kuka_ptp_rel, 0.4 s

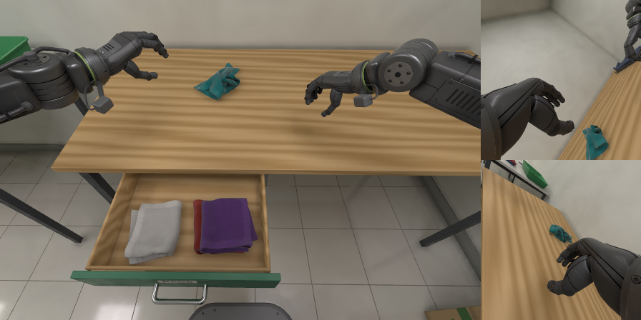R joints 88 60 -87 103 86 -45 5, 572 -191 967, 13 11 -98, 76 63 17, 37, tips 13 15 104, 17 64 105, 3 64 105, -10 64 102, -23 66 92. L joints 105 68 -108 111 4 -3 85, 591 181 1067, 60 -42 -68, -48 49 -73, 36, tips 12 -15 104, 17 -64 106, 3 -64 105, -10 -65 102, -23 -66 92. Torso joints 658. Base. Head 0 52. Camera 129 0 1321, 61 0 -79, 0 -100 0

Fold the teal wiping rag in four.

R: PTP_REL {A1 0.08, A2 0.01, A3 0.04, A4 0.02, A5 0.07, A6 -0.09, A7 0.00}
R: GRIP(36.9)
L: PTP_REL {A1 -5.06, A2 -3.05, A3 7.17, A4 -2.73, A5 39.91, A6 -17.78, A7 -38.85}
